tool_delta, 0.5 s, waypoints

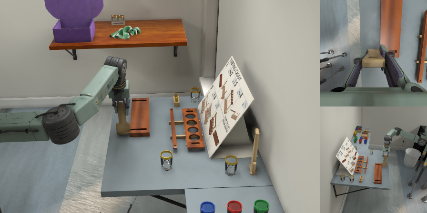R -183 814 1420, -1 95 33, 100 0 3, 31. Base. Camera 942, -1 49 87, 100 2 0

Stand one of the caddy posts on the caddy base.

R501545500500500500491
